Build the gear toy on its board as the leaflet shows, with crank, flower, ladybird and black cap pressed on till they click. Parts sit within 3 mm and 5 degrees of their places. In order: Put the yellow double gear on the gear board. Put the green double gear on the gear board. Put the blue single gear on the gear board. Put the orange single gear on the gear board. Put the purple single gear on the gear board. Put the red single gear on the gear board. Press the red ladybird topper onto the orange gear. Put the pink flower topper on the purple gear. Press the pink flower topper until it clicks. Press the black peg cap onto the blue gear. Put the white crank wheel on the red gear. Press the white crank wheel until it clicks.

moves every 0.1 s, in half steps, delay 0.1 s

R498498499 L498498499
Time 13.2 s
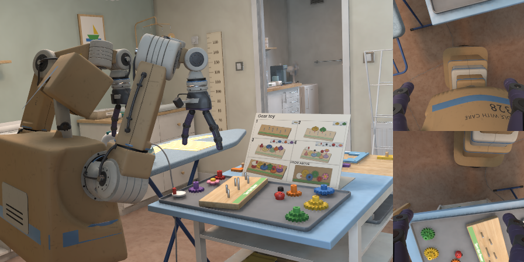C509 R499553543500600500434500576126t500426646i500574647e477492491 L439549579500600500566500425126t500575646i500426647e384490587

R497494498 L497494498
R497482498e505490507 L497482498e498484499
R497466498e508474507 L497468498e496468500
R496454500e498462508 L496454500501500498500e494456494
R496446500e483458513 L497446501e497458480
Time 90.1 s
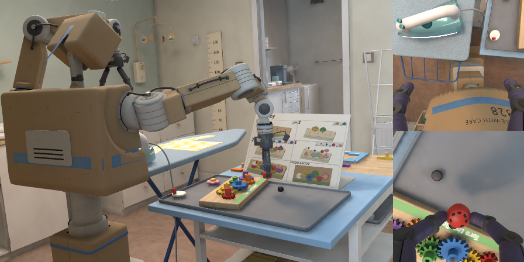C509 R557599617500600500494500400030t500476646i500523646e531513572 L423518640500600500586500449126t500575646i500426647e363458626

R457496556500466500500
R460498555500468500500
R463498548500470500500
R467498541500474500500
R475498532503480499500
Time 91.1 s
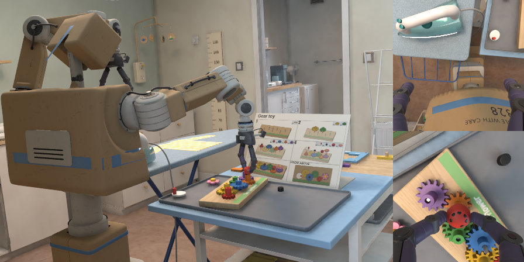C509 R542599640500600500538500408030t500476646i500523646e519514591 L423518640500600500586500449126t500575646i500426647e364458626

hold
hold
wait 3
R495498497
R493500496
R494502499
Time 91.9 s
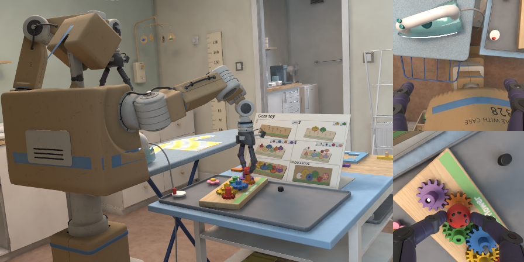C509 R542599640500600500538500408030t500476646i500523646e519514591 L423518640500600500586500449126t500575646i500426647e364458626

hold
R497500498
R497500498
R497500498
R495502497
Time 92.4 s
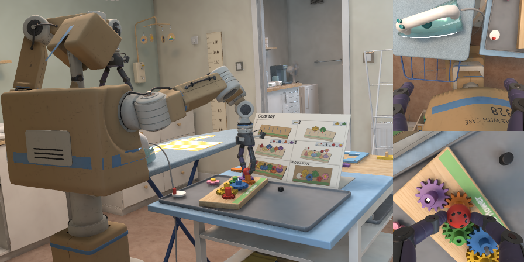C509 R542600640500600500538500408030t500476646i500523646e519514591 L423518640500600500586500449126t500575646i500426647e364458626

R495504497
R497496498
hold
hold
hold
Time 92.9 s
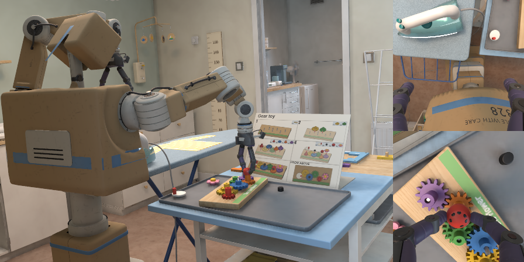C509 R542600640500600500538500408030t500476646i500523646e519514591 L423518640500600500586500449126t500575646i500426647e364458626

hold
hold
R497496498
R497494498
R497492498
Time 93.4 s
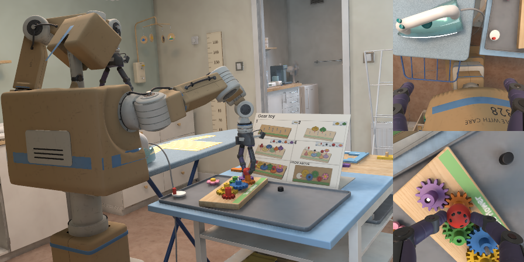C509 R542600640500600500538500408030t500476646i500523646e519514591 L423518640500600500586500449126t500575646i500426647e364458626

R498492496
hold
hold
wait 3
R496498495
hold
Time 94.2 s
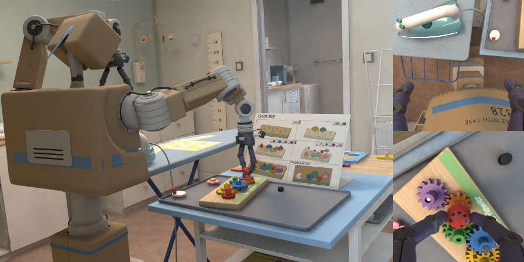C509 R542600640500600500538500408030t500476646i500523646e519514591 L423518640500600500586500449126t500575646i500426647e364458626

hold
hold
R497496498498500499500
R498498499
hold
